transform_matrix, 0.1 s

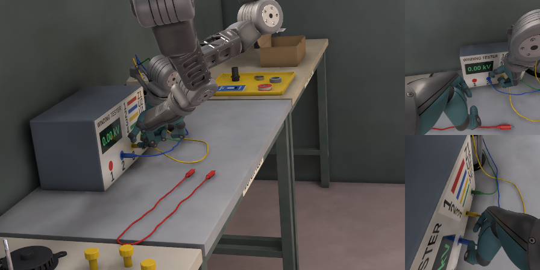R 258 50 851, 48 52 -71, -4 -79 -61, 12, tips 17 28 106, 17 67 108, 6 43 74, -10 40 66. L 122 167 912, 8 -48 -88, -99 -15 -1, 12, tips 18 -27 107, 17 -66 108, 7 -44 74, -10 -40 66. Base. Camera -440 1615 1422, 29 -90 -31, -96 -28 -9
right matrix: 0.874 -0.041 0.484 0.258 -0.323 -0.793 0.516 0.050 0.362 -0.608 -0.707 0.851; gripper: 0.012; thumb: 0.017 0.028 0.106; index: 0.017 0.067 0.108; middle: 0.006 0.043 0.074; ring: -0.010 0.040 0.066
left matrix: 0.126 -0.989 0.076 0.122 -0.867 -0.148 -0.476 0.167 0.482 -0.006 -0.876 0.912; gripper: 0.012; thumb: 0.018 -0.027 0.107; index: 0.017 -0.066 0.108; middle: 0.007 -0.044 0.074; ring: -0.010 -0.040 0.066
base: 0.000 0.000 0.000

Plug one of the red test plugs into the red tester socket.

right matrix: 0.888 0.084 0.451 0.249 -0.194 -0.822 0.535 0.028 0.416 -0.563 -0.714 0.874; index: 0.017 0.067 0.107; middle: 0.006 0.044 0.073; ring: -0.010 0.040 0.067
left matrix: -0.033 -0.999 -0.012 0.110 -0.869 0.035 -0.493 0.127 0.493 -0.006 -0.870 0.874; thumb: 0.018 -0.028 0.107; index: 0.017 -0.066 0.107; ring: -0.010 -0.040 0.067
